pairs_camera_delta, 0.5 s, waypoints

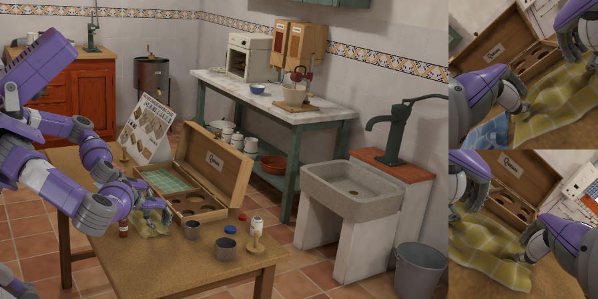R -237 265 1655, 14 87 47, 83 -36 42, 24, tips 15 26 125, 21 65 125, 4 66 125, -12 66 122. L -309 216 1770, 16 86 48, -86 36 -36, 23, tips 15 -25 125, 21 -63 125, 4 -64 125, -12 -64 122. Base. Camera 877, 8 -93 -35

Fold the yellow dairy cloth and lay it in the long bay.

R: position x=+1 y=-2 z=+0 rotation rx=-1.1 ry=-0.3 rz=+0.9 grip=-2 thumb thumb_x=+0 thumb_y=+2 thumb_z=-1 index index_x=+0 index_y=+0 index_z=+1 ring ring_x=+0 ring_y=+0 ring_z=+0 | L: position x=+1 y=-2 z=+0 rotation rx=-0.9 ry=-0.5 rz=+1.6 grip=-4 thumb thumb_x=+0 thumb_y=-4 thumb_z=-1 index index_x=+0 index_y=+0 index_z=+0 middle middle_x=+0 middle_y=+0 middle_z=+0 ring ring_x=+0 ring_y=+0 ring_z=+0
